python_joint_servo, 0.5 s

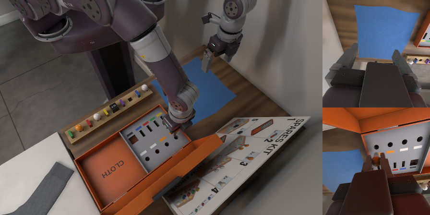R joints -27 66 -1 77 0 38 19, 507 34 85, -1 0 -100, 13 -99 0, 23. L joints 13 25 13 117 0 25 -13, 394 268 191, 0 0 -100, 0 -100 0, 94. Torso joints 827. Base. Camera 698 -140 710, -41 24 -88, 50 87 0
right.servo_j([-0.463, 1.147, -0.012, 1.339, -0.003, 0.672, 0.338])
right.gripper.move(0.023)
left.servo_j([0.230, 0.445, 0.225, 2.034, -0.002, 0.437, -0.229])
left.gripper.move(0.094)
torso.move(0.827)
base.move(0.000, 0.000, 0.000)

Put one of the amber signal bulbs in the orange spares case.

right.servo_j([-0.462, 1.212, -0.015, 1.273, -0.002, 0.665, 0.336])
right.gripper.move(0.015)
left.servo_j([0.230, 0.445, 0.224, 2.033, -0.001, 0.439, -0.230])
